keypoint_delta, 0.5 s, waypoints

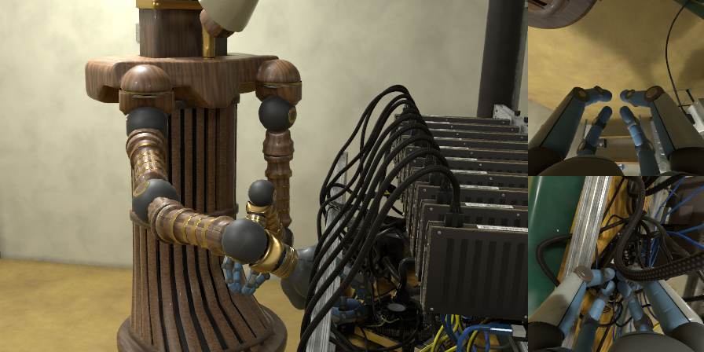R 203 560 1188, 81 52 27, 57 -61 -55, 14, tips 0 -17 179, 15 0 179, 0 17 177, -16 0 179. L -43 785 1733, -18 87 -47, 88 35 32, 28, tips 0 24 179, 24 0 179, 0 -24 179, -24 0 179. Camera 1392, 1 25 97, 100 -2 0

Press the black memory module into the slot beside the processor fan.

R501498501507492498498500506t500504498i496500498m500497499r504500498 L500501500496498499504501502i500500500m500500500r500500500
